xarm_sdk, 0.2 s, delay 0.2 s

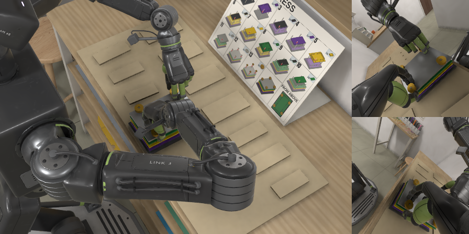R 332 -48 90, -1 -1 -100, 0 100 -1, 30, tips 15 25 124, 23 69 125, 6 69 125, -10 40 65, -22 40 58. L 451 52 92, 0 1 -100, 16 99 1, 24, tips 21 -29 123, 23 -67 125, 5 -69 125, -10 -42 56, -22 -42 51. Base. Camera 3 -709 1191, 30 50 -81, 86 -52 0
right.set_servo_cartesian([332.2, -48.5, 90.4, -179.6, -0.6, -179.9])
right.set_gripper_position(262)
right.move_thumb(15.5, 24.5, 124.2)
right.move_index(23.4, 69.4, 125.1)
right.move_middle(6.3, 68.7, 124.6)
right.move_ring(-10.2, 40.1, 65.1)
right.move_little(-22.0, 39.8, 57.6)
left.set_servo_cartesian([451.0, 52.5, 91.7, 179.6, -0.2, 170.7])
left.set_gripper_position(213)
left.move_thumb(20.8, -28.7, 123.2)
left.move_index(22.9, -66.6, 125.0)
left.move_middle(5.5, -69.0, 125.2)
left.move_ring(-9.7, -42.4, 56.2)
left.move_little(-21.9, -41.8, 50.8)
base.move(0.0, 0.0, 0.0)

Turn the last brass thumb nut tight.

right.set_servo_cartesian([332.7, -47.5, 91.5, -180.3, -0.6, -153.2])
right.set_gripper_position(264)
right.move_thumb(15.7, 24.7, 124.2)
right.move_index(23.4, 69.5, 125.1)
right.move_middle(6.3, 68.8, 124.6)
right.move_ring(-10.3, 39.9, 65.8)
right.move_little(-21.8, 39.9, 58.0)
left.set_servo_cartesian([449.7, 52.3, 92.3, 179.7, 0.2, 198.6])
left.set_gripper_position(251)
left.move_thumb(16.8, -25.8, 124.2)
left.move_index(23.9, -68.6, 125.0)
left.move_middle(6.5, -69.0, 125.2)
left.move_ring(-9.7, -40.4, 62.2)
left.move_little(-22.0, -40.5, 55.1)
